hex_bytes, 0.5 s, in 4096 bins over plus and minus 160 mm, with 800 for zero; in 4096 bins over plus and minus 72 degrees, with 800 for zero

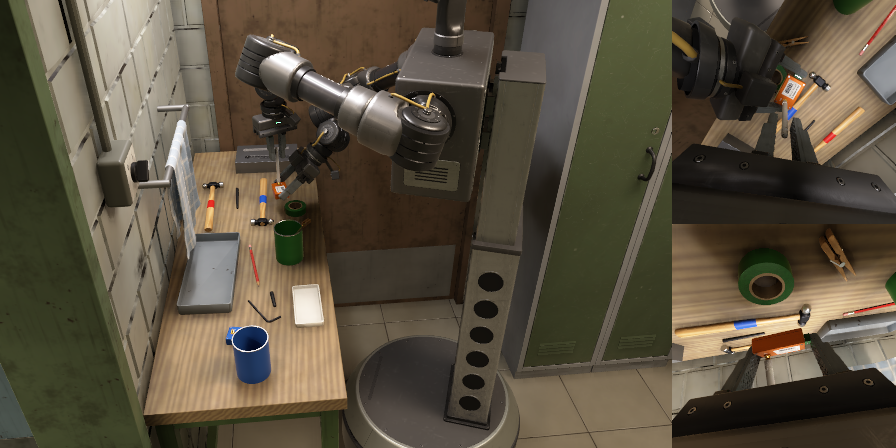R -161 886 1484, -71 68 -18, 25 0 -97, 69. L -170 790 1505, 0 100 1, -87 1 -50, 19. Base. Camera 971, 0 56 83, 100 1 0

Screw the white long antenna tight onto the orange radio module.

80080080080080080076B7FC7FD8057FE7FF72DD30800800800
